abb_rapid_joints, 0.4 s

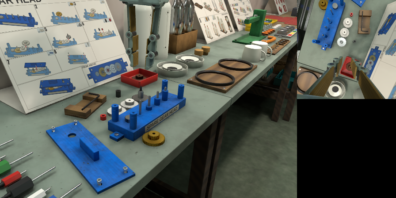R joints -9 63 78 0 38 -94, 948 153 94, 1 0 -100, 97 23 1, 36. Torso joints 233. Base. Camera 464 774 331, 53 -73 -42, -80 -60 4
MoveAbsJ [-9.5,63.3,78.4,0.0,37.7,-93.6], vmax, fine, tool0;
g_MoveTo 35.9;
Set_torso [232.8];
Set_base [0.0,0.0,0.0];

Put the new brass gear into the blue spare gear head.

MoveAbsJ [-13.8,60.7,85.6,0.1,33.7,-65.2], vmax, fine, tool0;
